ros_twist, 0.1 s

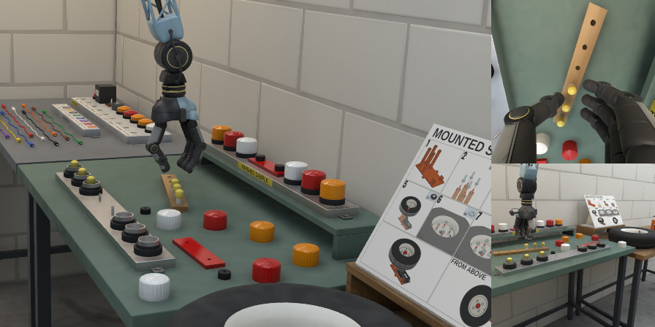R 711 121 944, 5 -1 -100, 97 -25 5, 31, tips 0 -28 176, 30 26 178, 0 26 178, -30 26 178. Camera -478 -1518 1448, 64 73 -24, 76 -65 5

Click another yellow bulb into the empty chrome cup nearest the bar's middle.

twist: {linear: {x: 0.004, y: 0.001, z: -0.040}, angular: {x: 0.00, y: 0.00, z: 0.00}}
gripper: {position: 0.032}
thumb: {thumb_x: 0.000, thumb_y: 0.000, thumb_z: 0.000}
index: {index_x: 0.000, index_y: 0.000, index_z: 0.000}
middle: {middle_x: 0.000, middle_y: 0.000, middle_z: 0.000}
ring: {ring_x: 0.000, ring_y: 0.000, ring_z: 0.000}
